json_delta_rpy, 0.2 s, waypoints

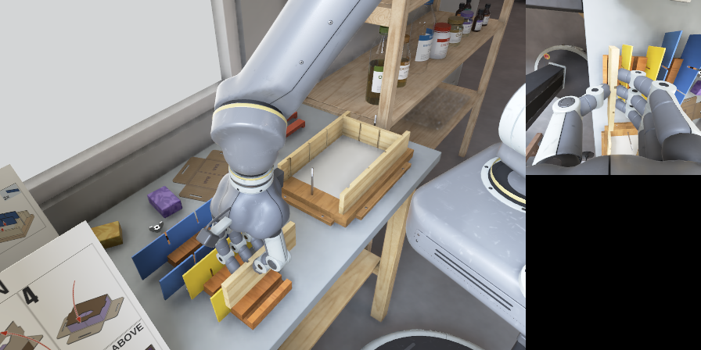R 276 375 157, 9 3 -100, 96 27 9, 6, tips 0 -16 175, 30 13 178, 0 13 178, -30 13 178. Camera -114 569 675, 67 -39 -62, -55 -84 -6

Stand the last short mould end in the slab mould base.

{"arm": {"position": {"x": 3.0, "y": -4.3, "z": 12.8}, "rotation": {"roll": 0.0, "pitch": 0.0, "yaw": -1.5}, "grip": 0.00, "thumb": {"thumb_x": 0.0, "thumb_y": 17.6, "thumb_z": -8.1}, "index": {"index_x": 0.0, "index_y": -9.3, "index_z": -3.4}, "middle": {"middle_x": 0.0, "middle_y": -9.7, "middle_z": -4.0}, "ring": {"ring_x": 0.0, "ring_y": -9.5, "ring_z": -3.6}}}
